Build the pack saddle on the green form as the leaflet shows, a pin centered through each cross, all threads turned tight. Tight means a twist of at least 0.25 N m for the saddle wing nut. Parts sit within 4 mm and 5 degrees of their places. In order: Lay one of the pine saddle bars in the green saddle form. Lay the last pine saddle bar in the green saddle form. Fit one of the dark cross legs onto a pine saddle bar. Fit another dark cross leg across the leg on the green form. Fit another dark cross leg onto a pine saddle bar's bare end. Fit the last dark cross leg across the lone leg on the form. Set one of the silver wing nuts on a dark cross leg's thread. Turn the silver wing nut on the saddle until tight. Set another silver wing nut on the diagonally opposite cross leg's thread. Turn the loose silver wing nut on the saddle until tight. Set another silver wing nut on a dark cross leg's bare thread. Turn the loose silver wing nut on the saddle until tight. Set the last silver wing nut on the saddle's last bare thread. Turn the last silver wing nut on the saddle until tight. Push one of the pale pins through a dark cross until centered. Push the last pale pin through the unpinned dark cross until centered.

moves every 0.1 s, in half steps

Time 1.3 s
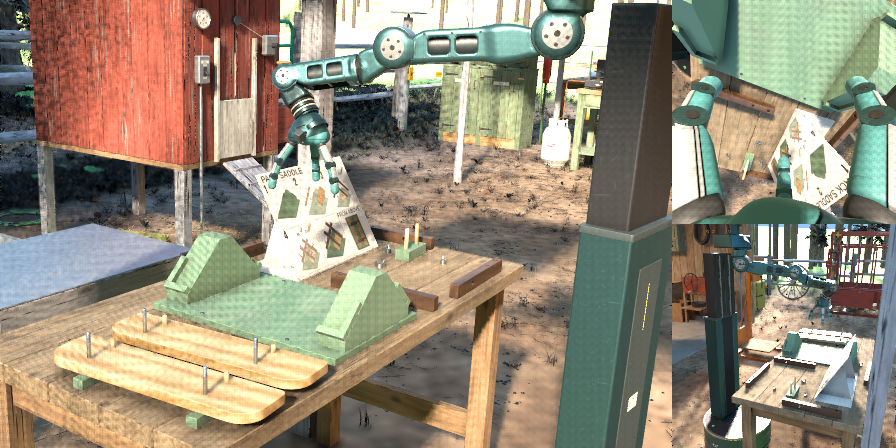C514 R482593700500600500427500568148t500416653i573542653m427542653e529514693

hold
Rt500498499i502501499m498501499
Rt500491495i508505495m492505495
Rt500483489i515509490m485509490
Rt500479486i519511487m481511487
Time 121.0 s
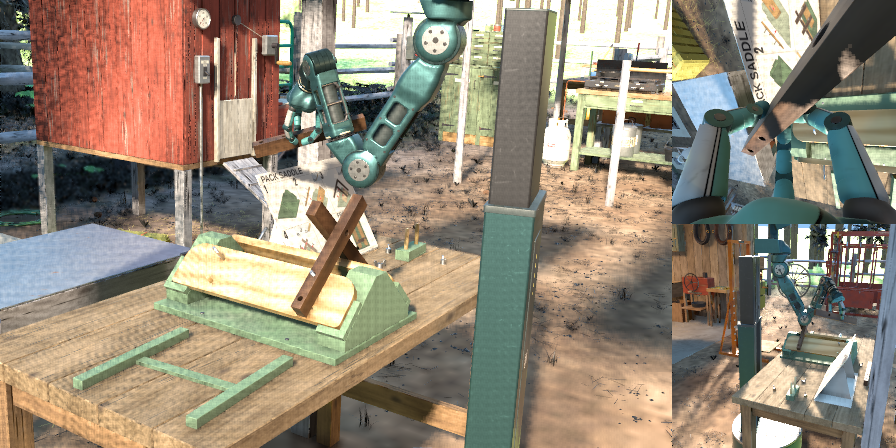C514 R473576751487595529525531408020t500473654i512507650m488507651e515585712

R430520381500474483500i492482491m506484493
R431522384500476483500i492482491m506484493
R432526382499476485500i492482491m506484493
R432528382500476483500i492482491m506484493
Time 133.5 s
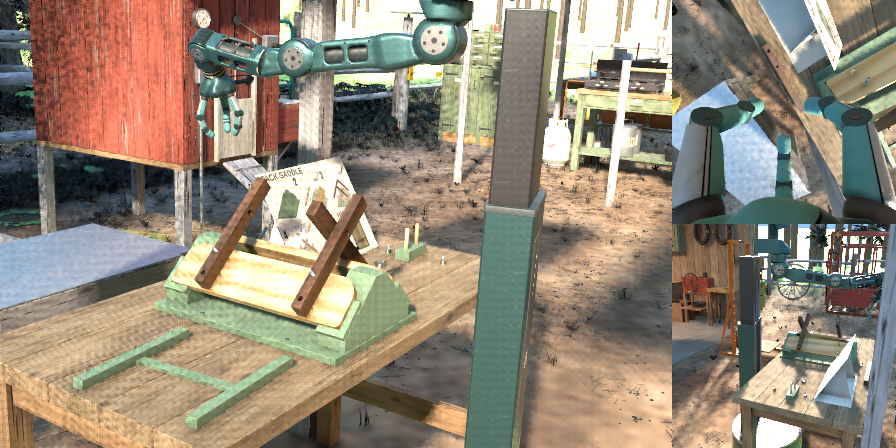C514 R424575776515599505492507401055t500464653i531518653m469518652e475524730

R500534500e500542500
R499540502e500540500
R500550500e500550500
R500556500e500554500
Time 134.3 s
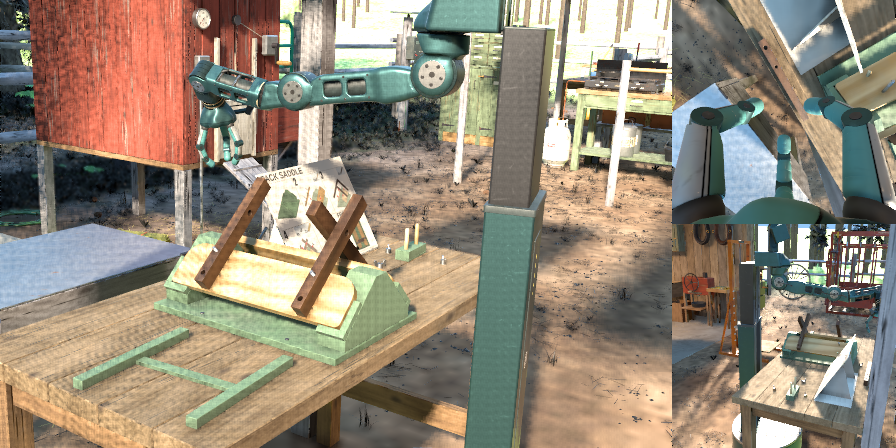C514 R424595776515599505492507401055t500464653i531518653m469518652e475544730

R500548500e500550500
R500548500e500550500
R500548500e500550500
R500548500e500548500
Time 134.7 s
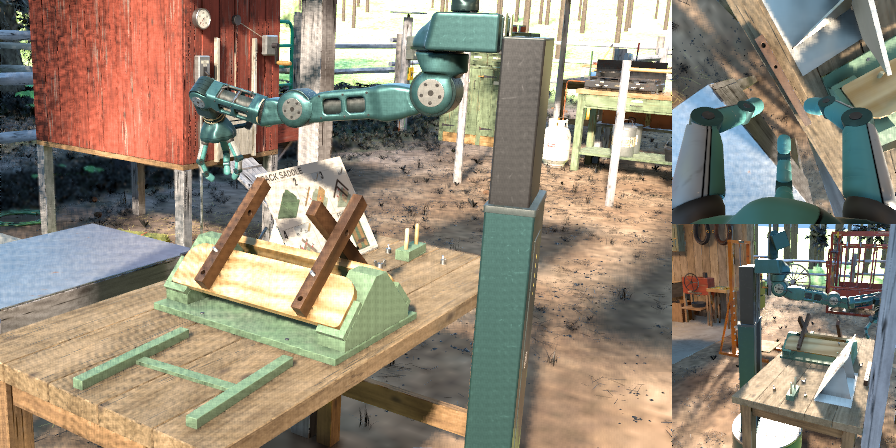C514 R424605776515599505492507401055t500464653i531518653m469518652e475554730

R500548500e500548500
R500546500e500548500
R500548500e500550500
R500548500e500550500
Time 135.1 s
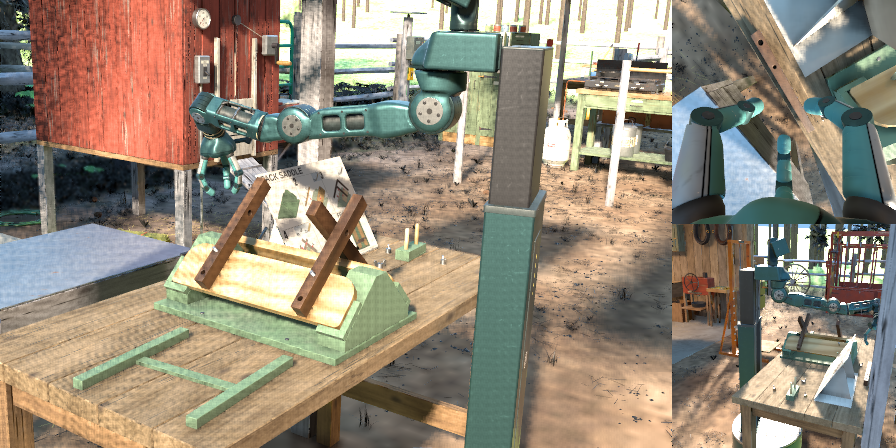C514 R424615776515599505492507401055t500464653i531518653m469518652e475564730

R500548500e500550500
R500548500e500550500
R500548500e500550500
R500548500e500548500
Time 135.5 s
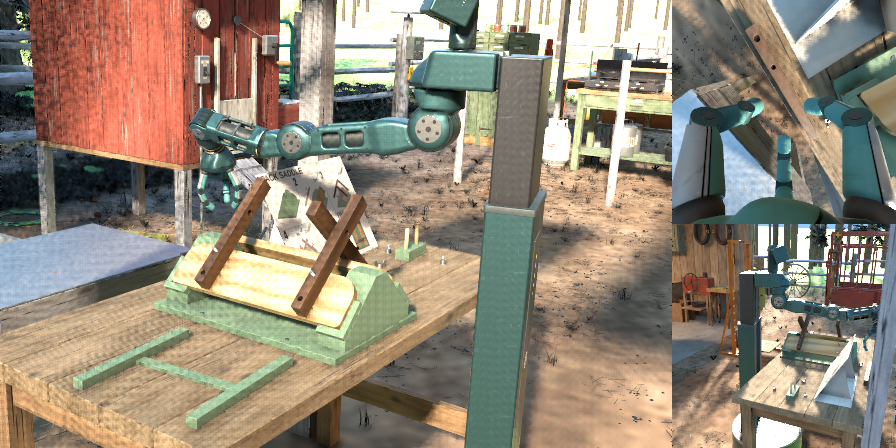C514 R424625776515599505492507401055t500464653i531518653m469518652e475574730

R500548500e500548500
R500546500e500548500
R500540500e500546500
R500530500e500538500
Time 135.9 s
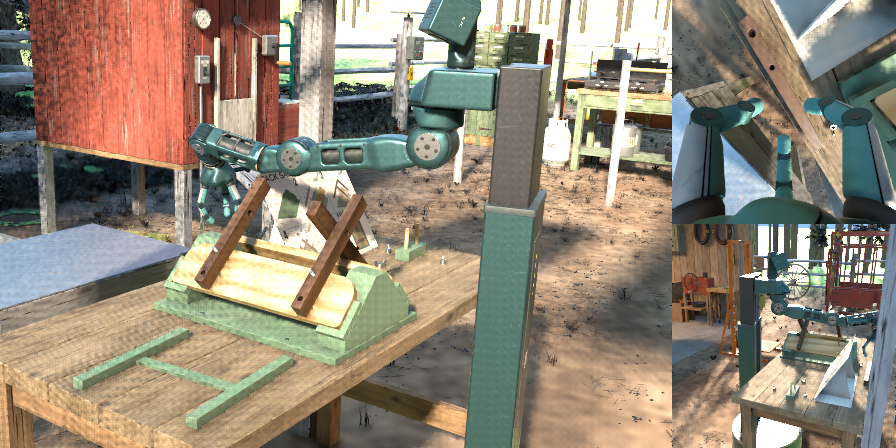C514 R424634776515599505492507401055t500464653i531518653m469518652e475584730

R500518500e502524501
R500508500
hold
R500502500
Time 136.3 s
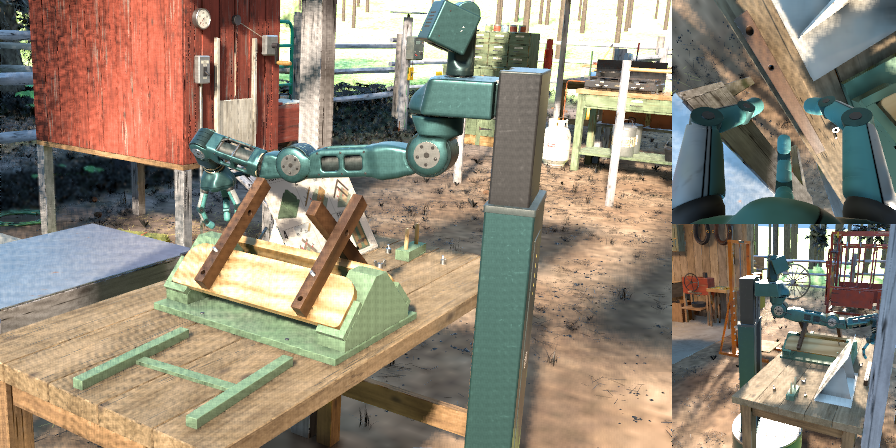C514 R424637776515599505492507401055t500464653i531518653m469518652e475587730

hold
hold
R506518508508500503500
R513538517514498503500
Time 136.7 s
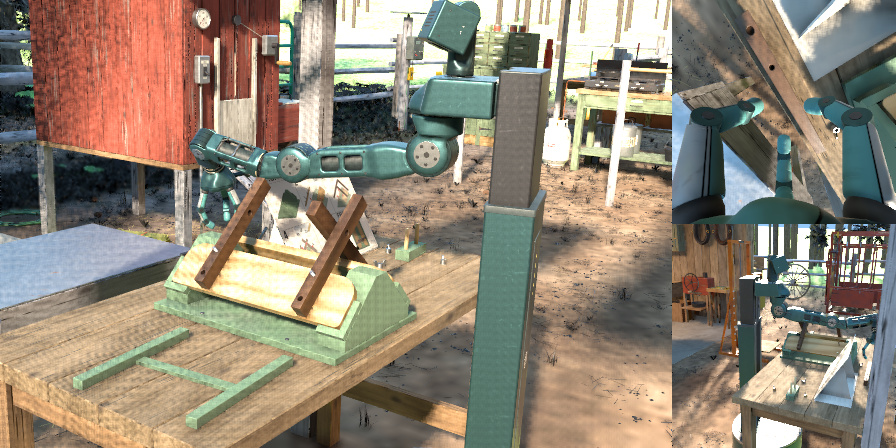C514 R424637776515599506492507401055t500464653i531518653m469518652e476589730

R522556523516498503500
R520556526516498503500
R517556519
R506548506
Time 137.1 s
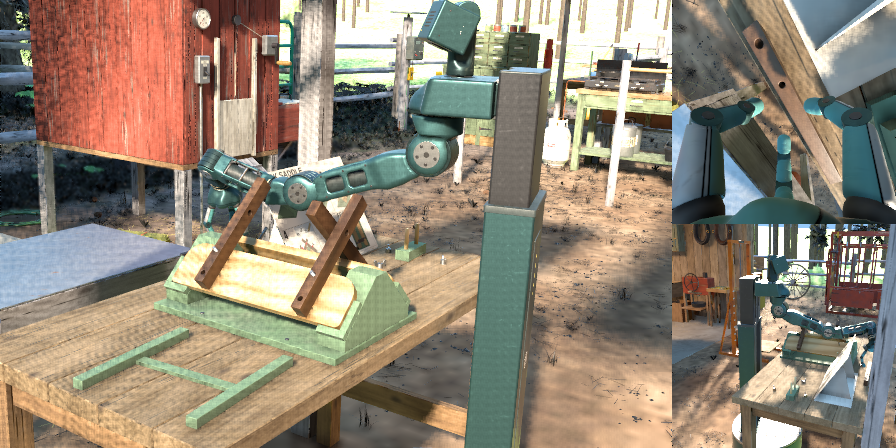C514 R428647781512598516493517402055t500464653i531518653m469518652e480605729

R500530500
hold
hold
hold
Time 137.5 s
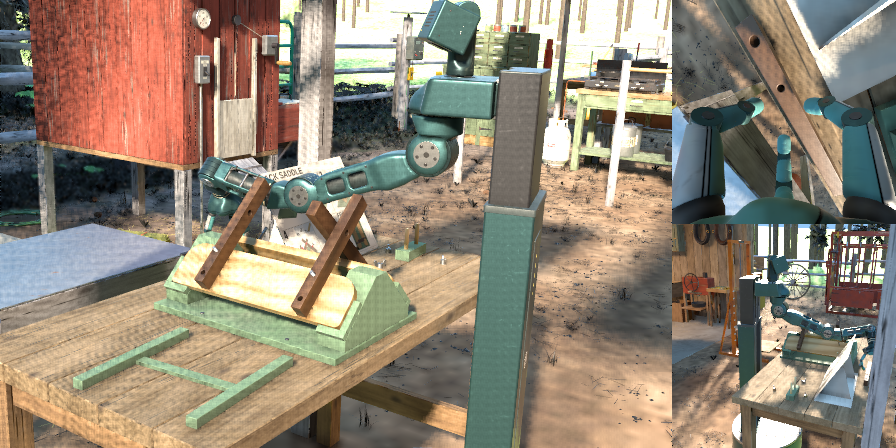C514 R428652781512598517493518402055t500464653i531518653m469518652e481606729

R501510496
R503522492
R500530494
R499532497
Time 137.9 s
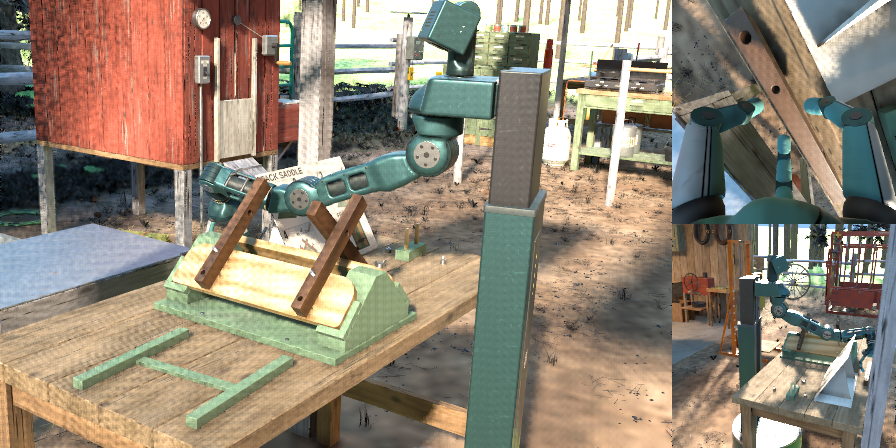C514 R428657780512598517493518402055t500464653i531518653m469518652e481607728

R500532500
R502530501
R500518500
hold
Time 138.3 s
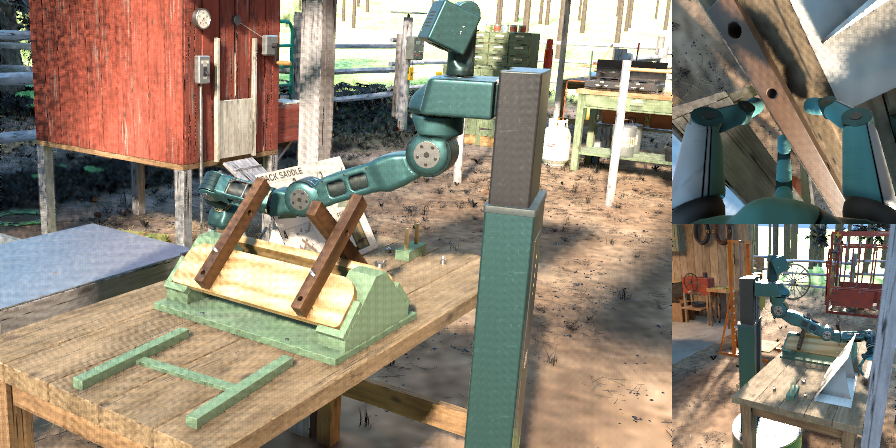C514 R428662780512598517493518402055t500464653i531518653m469518652e481608728

hold
R500500500
Rt500503500i497498500m502499500
Rt500508500i493496500m507496500
Rt500512500i489494500m510494500
Rt500512500i489494500m510494500
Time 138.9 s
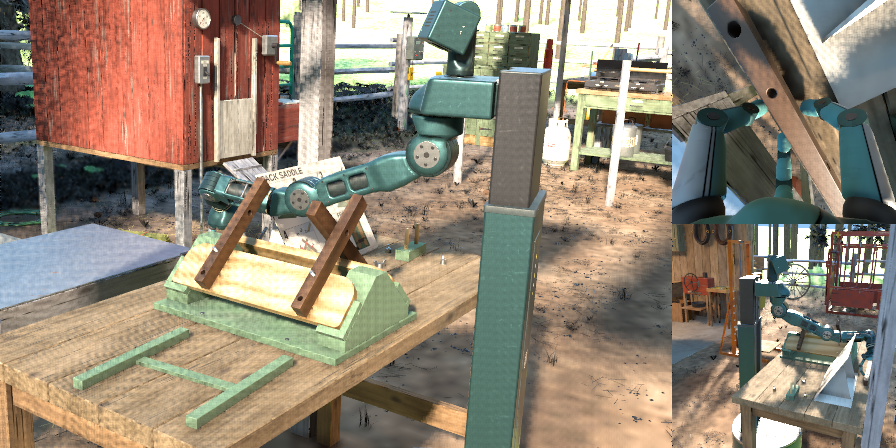C514 R428662780512598517493518402042t500471653i525515653m474515653e481608728

Rt500512500i489494500m511494500
Rt500511500i501501499m510494500
Rt500506497i490494495m507496496
Rt500509494i482489490m512493492
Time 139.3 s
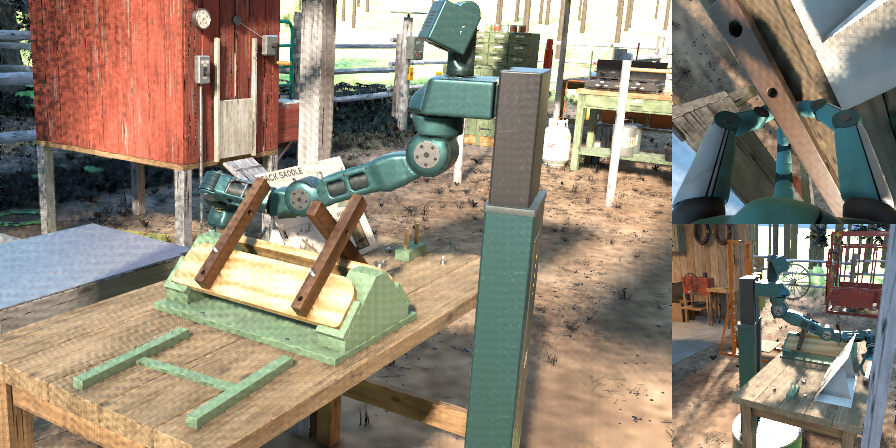C514 R428661780512598517493518402028t500481654i524514654m482510653e481607728

Rt500507494i477487489m511494492
Rt500510496i476486489m512494494
Rt500508497i476486488m511495495
Rm512495495
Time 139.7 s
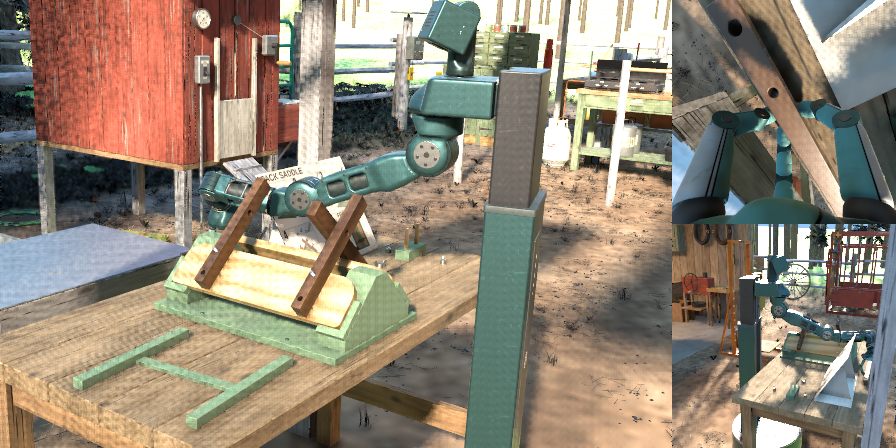C514 R428662780512598517493518402023t500484650i523513653m485509650e481608728

Ri477486489m511496495
Rm511496495
R500494500m511497495
R500488500i476486488m512497495e501492498
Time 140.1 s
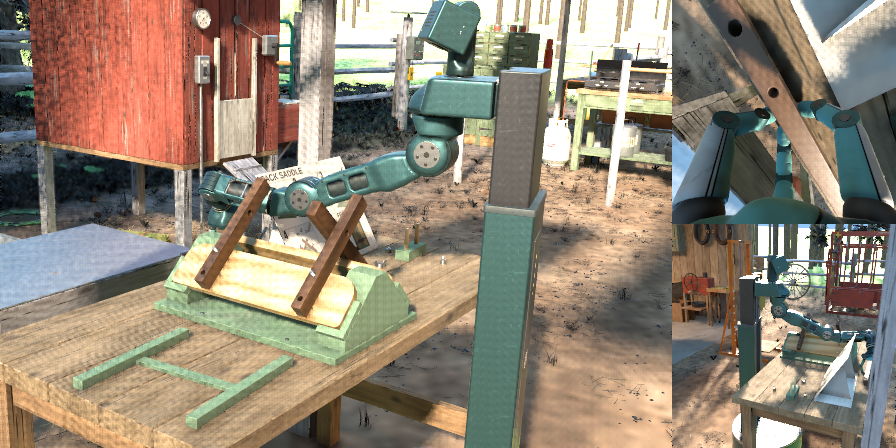C514 R428661780512598517493518402023t500484650i523513653m485508650e481608728

R500478500i475486487m512497495e501480498
R500468500t501506497i475486488m512498495e500468500
R500460500t500508497i478487490m511493494e500464500
R500452500t500510495i475486488m513492492e500464500
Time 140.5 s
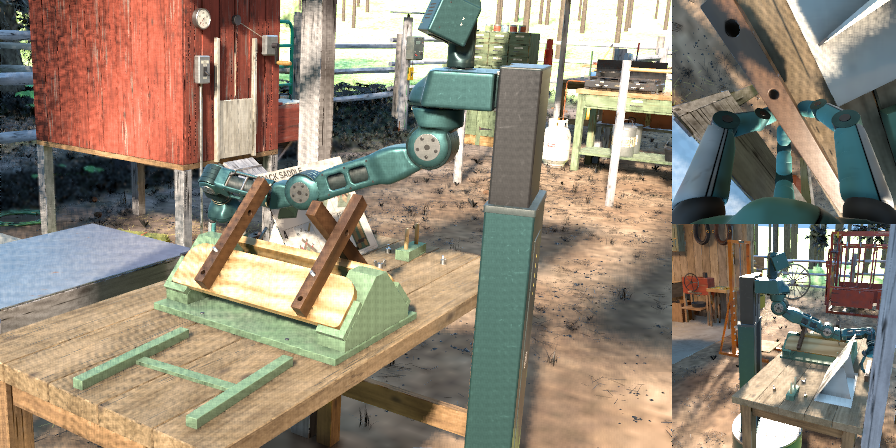C514 R428656780512598517493518402022t500484650i524514654m486508650e481602728

R500452500t500511495i473484486m515491491e501464498
R500456500t500511494i471483484m515491490e503464499
R500464500e503464499
R500466500e500464500
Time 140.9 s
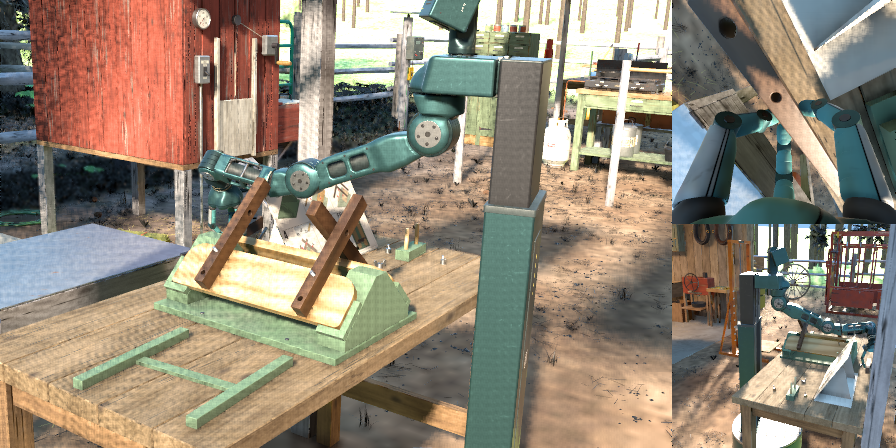C514 R428647780512598517493518402019t500488649i525514654m489506649e481595728

R500466500e500464500
R500464500e503464499
R500462500e503464499
R500462500e500464500
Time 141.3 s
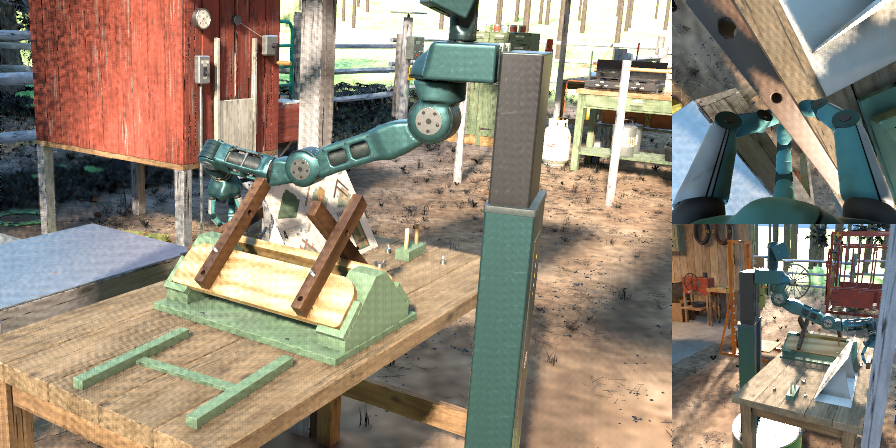C514 R428640780512598517493518402019t500488649i525514654m489506649e481588728

R500464500e500466500
R501466498e503468499
R501464498e503466499
R500464500e502462501
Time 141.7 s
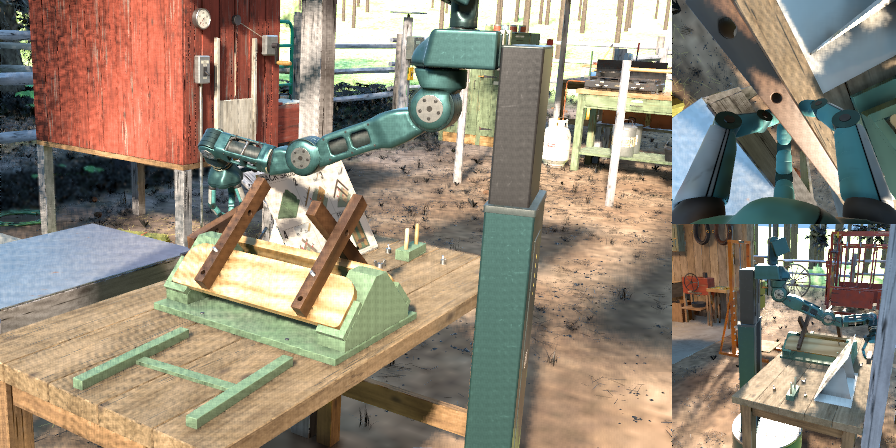C514 R428633780512598517493518402019t500488649i525514654m489506649e481581728

R502462501e500462500
R502458501e500460500
R500458500e500458500
R500462500e500460500
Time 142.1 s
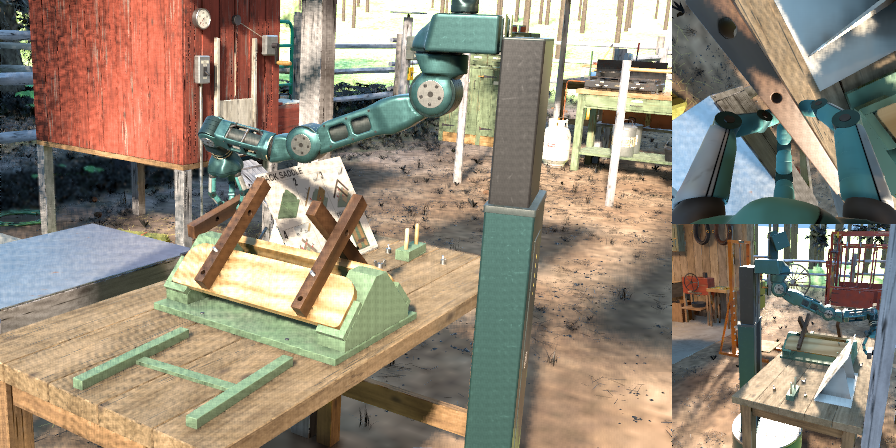C514 R428625780512598517493518402019t500488649i525514654m489506649e481573728

R500462500e500462500
R500462500e500464500
R500464500e500464500
R501462498e501464498
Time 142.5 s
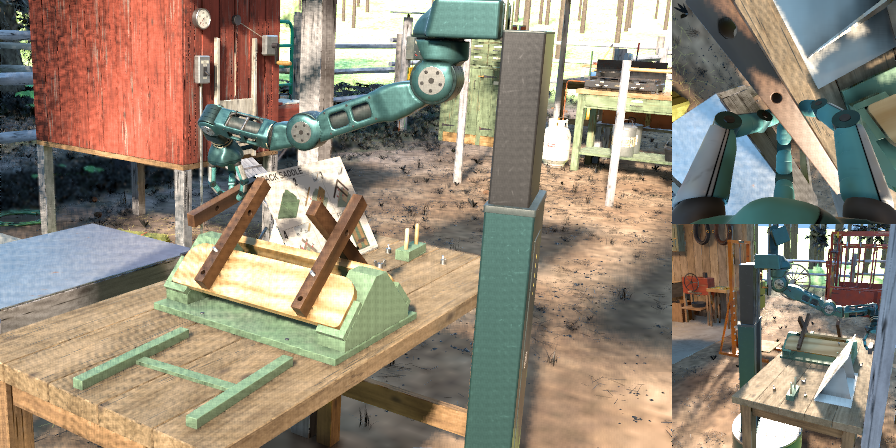C514 R428618780512598517493518402019t500488649i525514654m489506649e481565728

R500460500e501462498
R500460500e500462500
R500464500e500464500
R500464500e500464500
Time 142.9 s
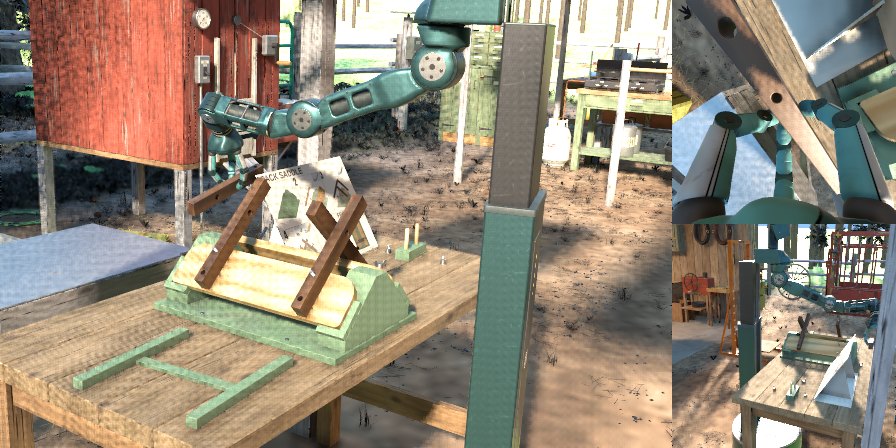C514 R428610780512598517493518402019t500488649i525514654m489506649e481558728

R500464500e501464498
R500464500e501464498
R501464498e503464499
R501462498e501462498
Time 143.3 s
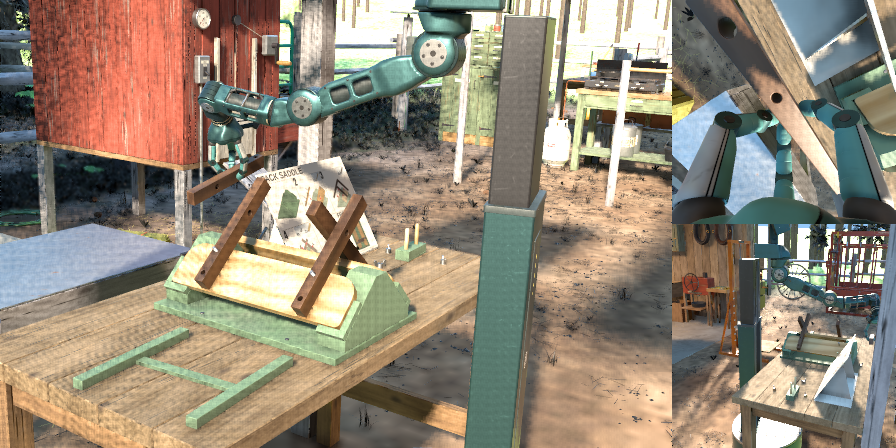C514 R428603780512598517493518402019t500488649i525514654m489506649e481551728

R500458500e500460500
R502462501e500462500
R502460501e502460501
R500458500e500458500
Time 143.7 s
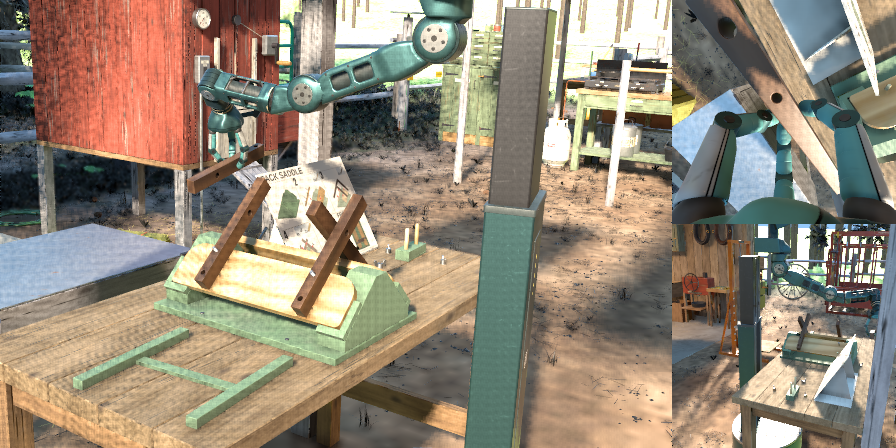C514 R428595780512598517493518402019t500488649i525514654m489506649e481543728

R500460500e500460500
R500468500e500462500
R501478498e501468498
R500488500e502478501
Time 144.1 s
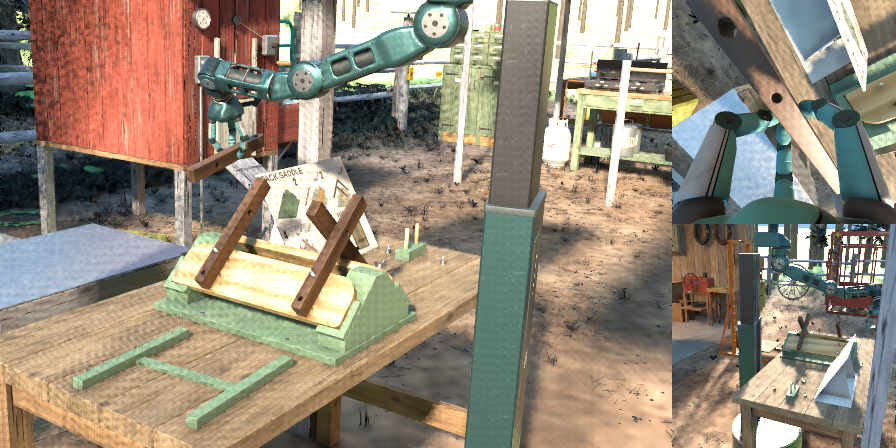C514 R428589780512598517493518402019t500488649i525514654m489506649e481535728

hold
R500498500
hold
hold
hold
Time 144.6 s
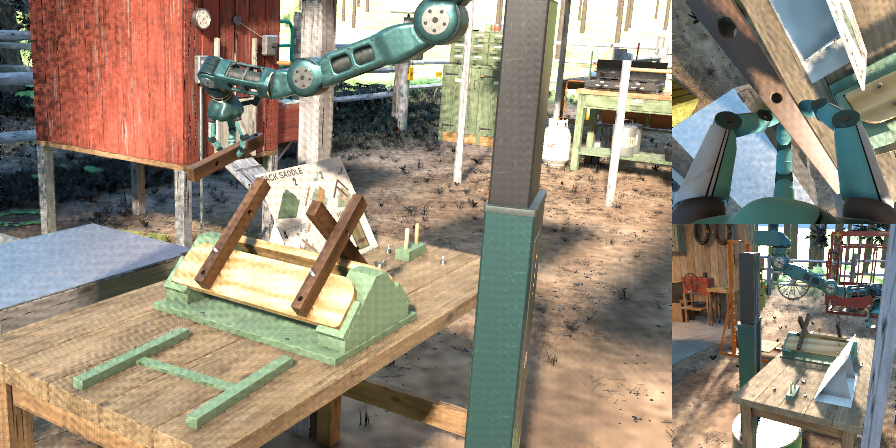C514 R428588780512598517493518402019t500488649i525514654m489506649e481534728

R519494483501504504500
R539490469500510506500
R557490453499512508500
R568486448500514513500
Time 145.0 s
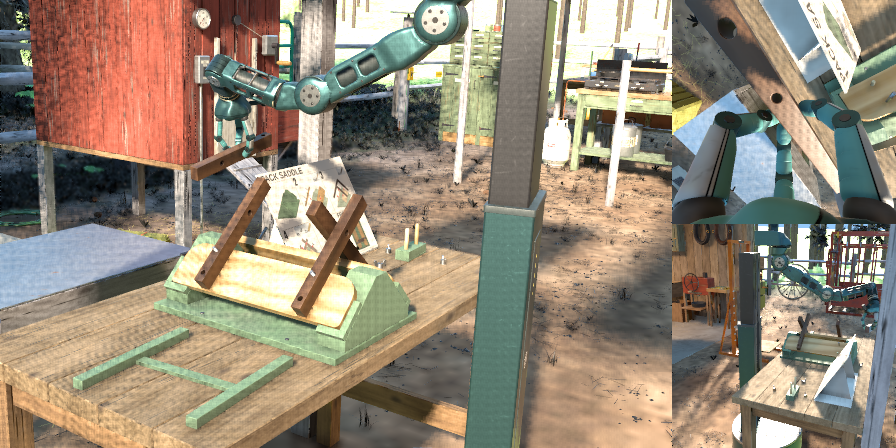C514 R433587776510598517488518402019t500488649i525514654m489506649e487547725

R576488442501514515500
R582500436497514520500
R588518425492514527500
R585548422484514533500
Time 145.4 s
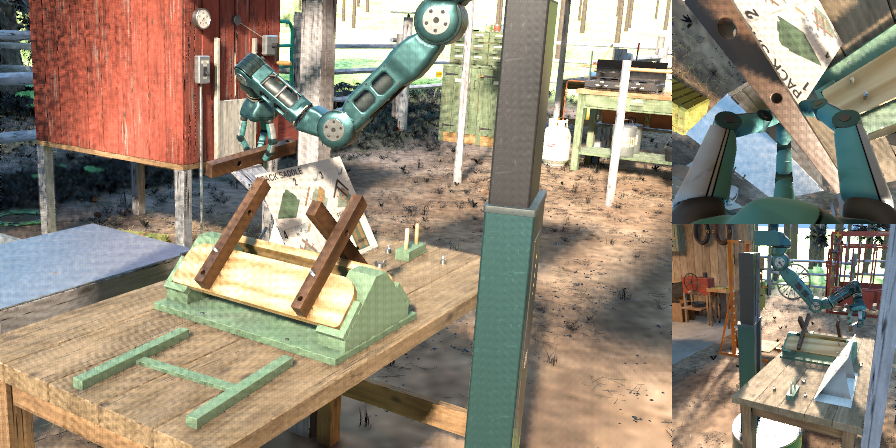C514 R450587762495599515475513404019t500488649i525514654m489506649e503565717

R567576426471516539500
R545588429459516538500
R525584430452518534500
R506566430446512527500
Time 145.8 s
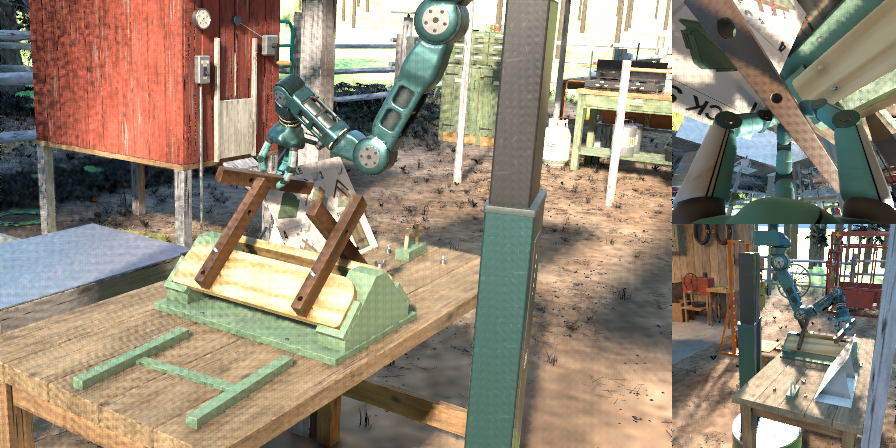C514 R459601748473596497466487407019t500488649i525514654m489506649e523578712

R490548428441502522500
R479530435445488518500
R469522449452472517500
R470516466462460518500
